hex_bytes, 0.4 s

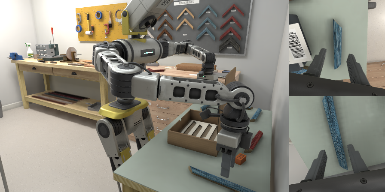R 228 352 480, -1 100 0, 59 0 81, 44. L 356 331 1131, 1 100 -2, -61 2 79, 44. Base. Camera 417, 0 29 96, 100 1 0

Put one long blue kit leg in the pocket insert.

7EA8068458048078169AB7AD8279317BC7EC5989A2800800800
